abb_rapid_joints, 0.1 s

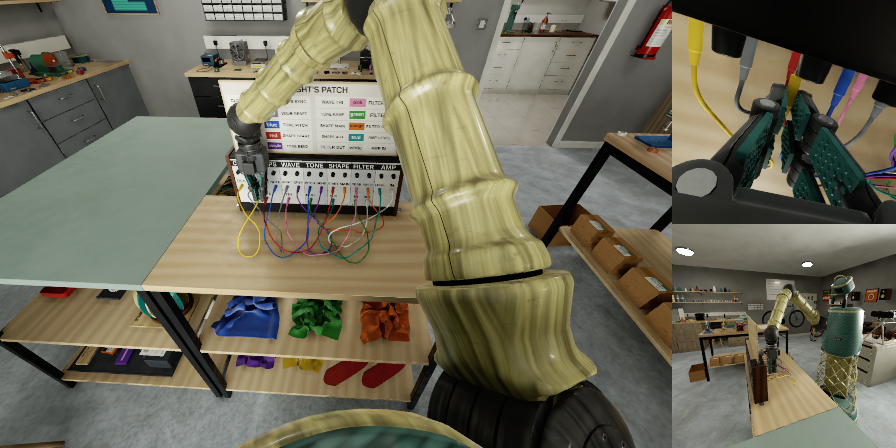R joints 132 20 15 85 -32 -53 56, 852 -305 121, 0 0 -100, -64 -77 0, 8. Torso joints 624. Base. Head -37 40. Camera 119 -52 621, 61 -46 -65, -60 -80 0
MoveAbsJ [132.3,20.2,15.0,85.2,-31.6,-53.0,55.6], vmax, fine, tool0;
g_MoveTo 7.9;
Set_torso [623.9];
Set_base [0.0,0.0,0.0];
Set_head [-37.0,40.4];

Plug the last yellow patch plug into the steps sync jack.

MoveAbsJ [132.1,20.2,15.0,84.8,-31.6,-53.1,55.4], vmax, fine, tool0;
g_MoveTo 0.2;
Set_base [0.1,0.0,0.0];
